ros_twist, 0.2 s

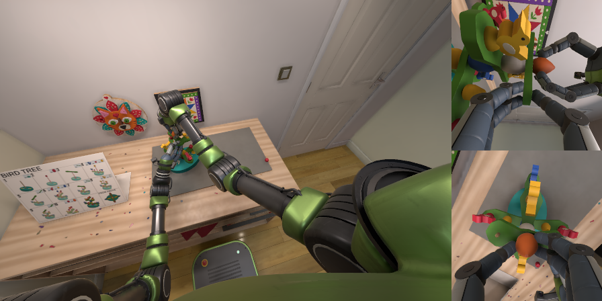R 695 100 270, 0 0 -100, -76 -65 0, 22, tips 0 -21 144, 12 19 145, -12 17 146. L 639 91 241, 85 -53 1, -1 0 100, 7, tips 0 14 145, 12 -11 147, -12 -10 146. Base. Camera 104 -17 842, 58 -16 -80, -26 -97 0

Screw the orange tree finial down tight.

right_twist: {linear: {x: 0.001, y: 0.003, z: 0.010}, angular: {x: -0.01, y: 0.01, z: 0.33}}
right_gripper: {position: 0.025}
right_thumb: {thumb_x: 0.000, thumb_y: -0.032, thumb_z: 0.008}
right_index: {index_x: 0.000, index_y: 0.020, index_z: 0.005}
right_middle: {middle_x: 0.000, middle_y: 0.028, middle_z: 0.006}
left_twist: {linear: {x: 0.000, y: 0.000, z: 0.000}, angular: {x: 0.00, y: 0.00, z: 0.03}}
left_gripper: {position: 0.000}
left_thumb: {thumb_x: 0.000, thumb_y: 0.000, thumb_z: 0.000}
left_index: {index_x: 0.000, index_y: 0.000, index_z: 0.000}
left_middle: {middle_x: 0.000, middle_y: 0.000, middle_z: 0.000}
cmd_vel: {linear: {x: 0.000, y: 0.000}, angular: {z: 0.00}}
